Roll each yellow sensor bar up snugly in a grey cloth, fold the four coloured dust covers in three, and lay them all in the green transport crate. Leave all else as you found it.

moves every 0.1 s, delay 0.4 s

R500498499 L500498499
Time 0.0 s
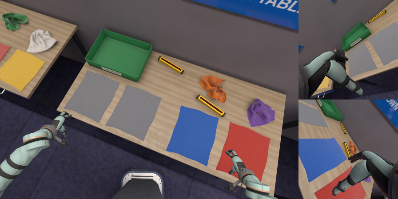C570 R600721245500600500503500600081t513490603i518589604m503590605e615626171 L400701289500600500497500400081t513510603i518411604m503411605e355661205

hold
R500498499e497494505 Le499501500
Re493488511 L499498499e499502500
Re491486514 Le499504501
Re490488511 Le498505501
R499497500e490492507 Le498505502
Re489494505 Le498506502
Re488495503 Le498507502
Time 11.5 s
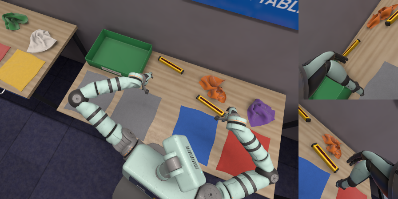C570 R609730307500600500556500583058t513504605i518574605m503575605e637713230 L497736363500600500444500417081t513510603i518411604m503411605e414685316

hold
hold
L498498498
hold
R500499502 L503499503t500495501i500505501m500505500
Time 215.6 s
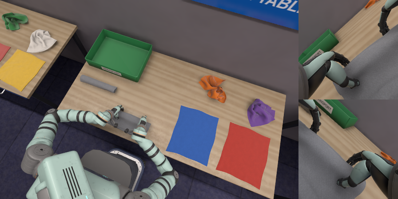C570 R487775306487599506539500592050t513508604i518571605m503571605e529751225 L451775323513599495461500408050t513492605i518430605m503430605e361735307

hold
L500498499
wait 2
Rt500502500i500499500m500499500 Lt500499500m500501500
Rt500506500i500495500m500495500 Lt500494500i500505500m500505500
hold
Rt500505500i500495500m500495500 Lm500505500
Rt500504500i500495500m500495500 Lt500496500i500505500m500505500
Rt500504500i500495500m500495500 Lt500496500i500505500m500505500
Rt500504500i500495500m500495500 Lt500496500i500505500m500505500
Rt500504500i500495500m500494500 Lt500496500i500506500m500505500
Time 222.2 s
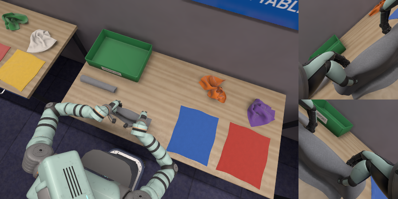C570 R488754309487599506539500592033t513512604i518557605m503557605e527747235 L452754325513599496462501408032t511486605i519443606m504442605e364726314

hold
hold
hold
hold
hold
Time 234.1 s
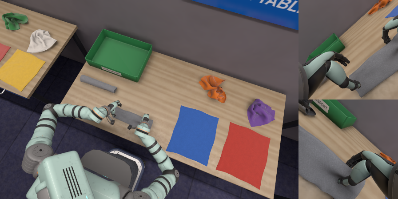C570 R492774311487599506539500592032t512511605i518556605m503557606e529750227 L449757324513599495462500408060t512497604i517425605m503424605e361727313

Rt501493500i500517500m500515500
Rt501491499i500516499m500515499
Ri500509499m500508499
Rt500497500i500503500
hold
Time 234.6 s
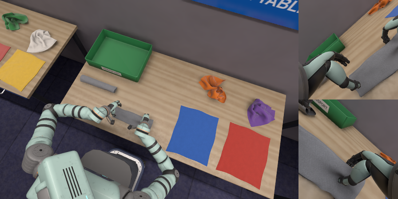C570 R492774311487599505539500592042t513512605i518565606m503566606e529750227 L449757324513599495462500408060t512497604i517425605m503424605e361727313

hold
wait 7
R500494499
R500489499
R499484500
R499480500
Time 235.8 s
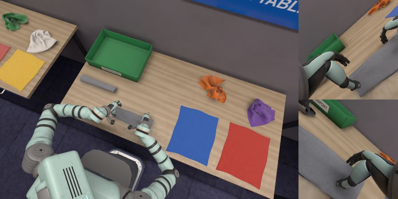C570 R492774311487599506539500592057t513505605i518574606m503574605e529750227 L449757324513599495462500408060t512497604i517425605m503424605e361727313

R499479498e503494508
R500479496
R499480492
R498481489
R498485490
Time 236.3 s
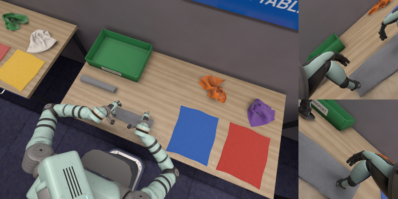C570 R491766311487599506539500592057t513505605i518574606m503574605e530748230 L449757324513599495462500408060t512497604i517425605m503424605e361727313

R499490491
R500494495
R500497498
hold
hold
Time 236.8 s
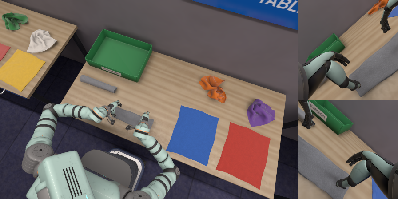C570 R491757307487599506539500592057t513505605i518574606m503574605e530747230 L449757323513599495462500408060t512497604i517425605m503424605e361727313

R499501502t500503500i500497500m500497500 L502501501t500495500i500505500m500505500
R499504505 L505503502t501493500i500503500m500502499
R500507507i500497500 L507507504t500497500i500502500m500502500
R500509508i500499500 L508510505t500497500i500502500m500501500
R499510507t500508500i500495500m500497500 L507511504t500500501m500502500
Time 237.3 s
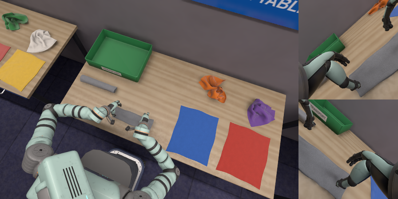C570 R491757307487599506539500592056t513505605i518574606m503574605e530747231 L450757324513599495462500408059t512496604i517425605m503425605e361727313

R500512505t500499500i500500499m500499500 L505511503
R500513503t500506500i500496500m500497500 L503512503
R500513502t500497499i500502500m500501500 L502514502
R501514501 L500514501t500500499
R501514500 L500514500
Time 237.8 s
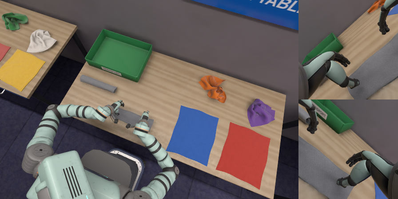C570 R491763311487599505539500592046t513511605i518569605m503570605e529748231 L454763327513599495462500408051t513492605i517429605m503429605e364730312

R500514499 L500514499
R499514499 L500514499
R500511499 L499511499
R500507499 L499507499
L500503499
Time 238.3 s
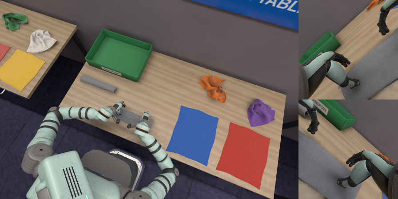C570 R491771312487599505539500592050t513508604i518570605m503571605e529749229 L454771327513599494461500408050t513492604i517429605m503429605e364733310

R500500499 L500500499
hold
hold
Rt500504500i500497500m500497500 Lt500496500i500503500m500503500
Rt500506500i500495500m500495500 Lt500494500i500505500m500505500
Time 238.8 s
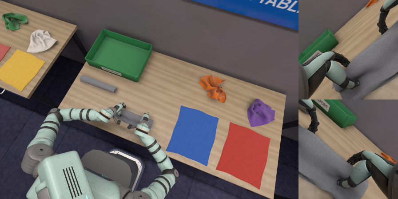C570 R491776312487599506539500592050t513508604i518570605m503571605e529750227 L454776327513599495462500408051t513492604i517429605m503429605e364735308

hold
Rt500505500i500495500m500495500 Lt500495500i500505500m500505500
Rt500504500i500495500m500495500 Lt500495500i500505500m500505500
Rt500504500i500495500m500495500 Li500505500m500505500
Rt500504500i500495500m500495500 Lt500496500i500505500m500505500
Rt500504500i500495500m500495500 Lt500496500i500505500m500505500
Ri500494500m500495500 Li500505500m500505500
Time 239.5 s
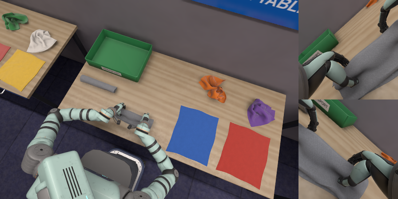C570 R491776312487599506539500592039t513513604i518565605m503565605e529750227 L454776327513599495462500408040t513487604i517435605m503435605e364735308

Rt499500500i500494500m500494500 Lt500495500i500506500m500505500
Rt500501500i500493500m500494500 Lt500499500i500506500m500506500
Ri500492499m500494499 Lt500499500i500507500
Rt500502500i500491499m500493499 Li500508499m500507499
Rt500502500i500495499m500493499 Lt500498500i500509499m500507499
Ri500497499 Lt500498500i500509499m500507499
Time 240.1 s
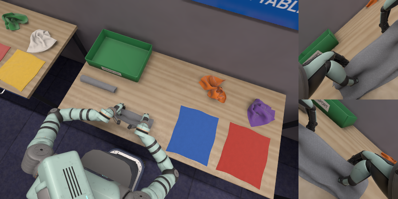C570 R491776312487599506539500592034t513513605i518559606m503559606e529750227 L454776327513599495462500408034t513486605i517440606m503440606e364735308

Rt500503500m501493499 Li500503499m500507499
Rt500506500i500495499m501497499 Lt500497500m500507499
Rt501515498i499490497m501494497 Li500505499m500502499
Rt501524496i499485495m500492496 Lt501488499i500510498m501504498
Rt502527495i499484494m500491496 Lt501479497i499515495m501507496
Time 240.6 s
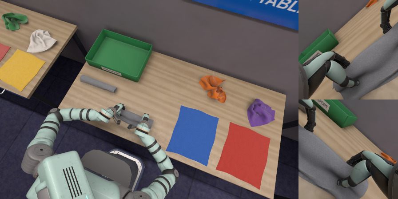C570 R491776312487599506539500592034t512508605i518554606m503554606e529750227 L454776327513599495462500408034t513492605i518446607m503446606e364735308

Lt502473495i499518493m501509496
R499499499
Ri499483494 Li499518493
hold
Rt502528495m500491497 Lt502472495
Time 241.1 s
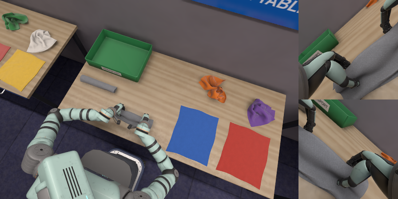C570 R491776312487599506539500592033t513508604i518553606m503553606e529750227 L454776327513599495462500408033t513493605i518448606m504447605e364735308

hold
Lm500508497
Ri497483494m501490496
Lm500509497
Rt502529495 Li501517494
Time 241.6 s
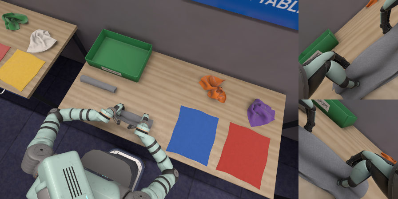C570 R491776312487599506539500592033t513507604i519553606m503553606e529750227 L454776327513599495462500408032t512493605i516449606m504448605e364735308

hold
Lt502471495
Ri501483494 Li498518493
L500499499500501500500
Lt502470495m500509497
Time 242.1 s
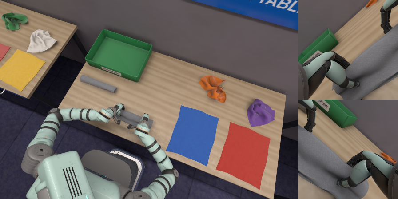C570 R491776312487599506539500592033t513507605i516552606m503552606e529750227 L454776327513599495462500408032t512493605i517450606m504448605e364735308

hold
Lm500509496
Li497518493
hold
Lt502469494
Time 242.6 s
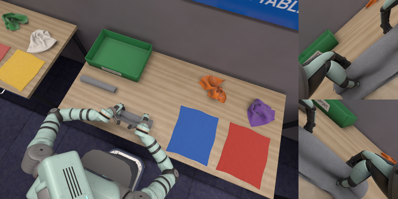C570 R491776312487599506539500592033t513506605i519552606m504551605e529750227 L454776327513599495461500408032t512494605i520450606m504449606e364735308

hold
hold
R500493500 L500493500
R500487500 L500487500
R501480501 L501481500i497519492m500510496
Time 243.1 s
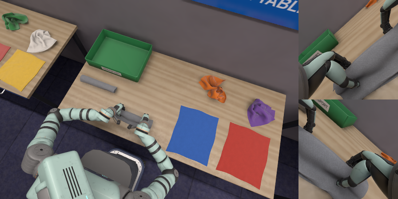C570 R491776312487599506539500592033t513506605i519552606m504551605e528750227 L454776327513599495461500408032t512494605i519450606m504449605e364735308

R502474502500500500500e503492512 L501475502
R504472504i498483493m500490496 L503471504
R506471506 L505471505e507484512
R507474507 L506474507
R507478509 L508478509
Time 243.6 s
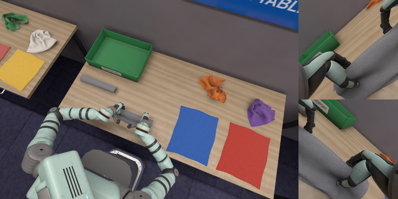C570 R491770312487599505539500592033t513506605i519552606m504551606e529748230 L454770328513599495461500408032t511493604i518450607m504449606e365733311

R509483510 L510483511
R511487512 L511486513
R513490515 L513490515
R515490517t502531494 L515490518
R517492519 L517491519
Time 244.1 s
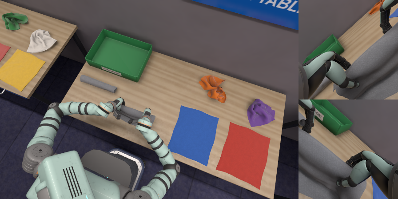C570 R495758316487599505539500592033t513506605i519551606m503551606e530744236 L457758332513599495461500408032t511494604i517450606m504449606e368727315

R518493520 L518493520
R518494520 L518494520
R517496520 L517495520
R517496521 L516497521
R517497521 L516497521
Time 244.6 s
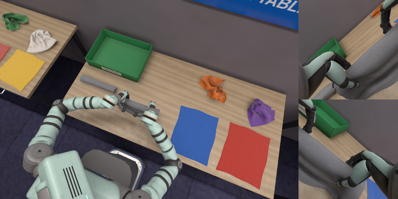C570 R504753327487599505539501592033t513506605i520551606m503551606e533737242 L466753342512599494461499408032t511494604i517450606m504449606e379722318

R517499522 L517498522m500510496
R517499524 L517499524
R516500523 L516499524
R515500521 L515500522t503469494m500510496
R512501517 L512500517
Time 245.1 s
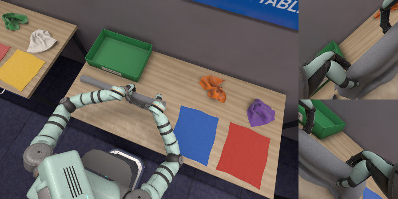C570 R513752339487599505539501592033t513506605i520551606m503551606e533731249 L476752354512599494461500408032t512493604i517450607m504449606e390718319

R510503512 L510502512i499519492
R506510506 L506510506
R502518500 L503517500
R497520493 L498520492i493517493
R493518486 L494519485
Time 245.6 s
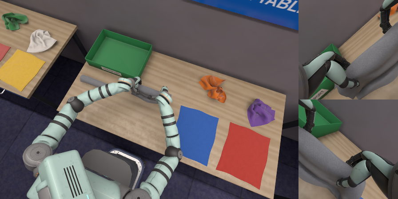C570 R522753351487599505539501592033t513506605i520552606m503551606e531726255 L485753366513599494461499408031t511493604i517450606m503449606e401715318

R492518482 L492517481
R492517481 L492516481i493517493m500509496
R492515481 L492515481e489511498
R491515481 L491515481e489510498
R491514480 L491514481t503468494i498519492m501510496
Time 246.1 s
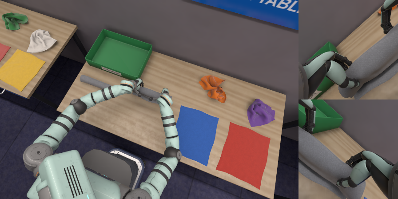C570 R522764348487599505539500592032t512506605i520552606m503551606e531732250 L485764364513599495461500408030t512494605i523452606m503450606e399721316

R492512480 L491512481t503473496i499516494m501509496
R493510483i497482493 L492511483t502479498i501511496m501507497
R495507488 L493512487t502484499i502508498m501506498
R497504495 L496511493
R499501499 Lt501481498i499511496
